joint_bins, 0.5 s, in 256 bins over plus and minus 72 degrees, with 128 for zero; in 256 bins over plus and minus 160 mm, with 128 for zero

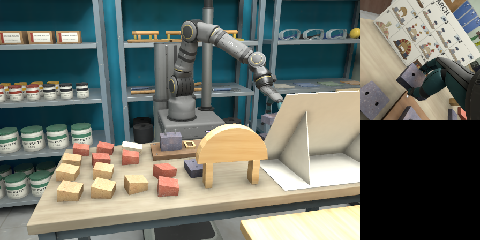R joints -15 13 26 107 -42 34 57, 456 269 124, 0 1 -100, 98 19 0, 44, tips 13 11 105, 18 67 105, 3 67 105. Torso joints 520. Base. Camera 1356 -249 423, -94 17 -30, 19 98 -1

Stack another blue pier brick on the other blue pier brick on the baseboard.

136 105 121 151 142 123 121 93 128 128 128 128 128 128 128 128 128 128 128 128 128
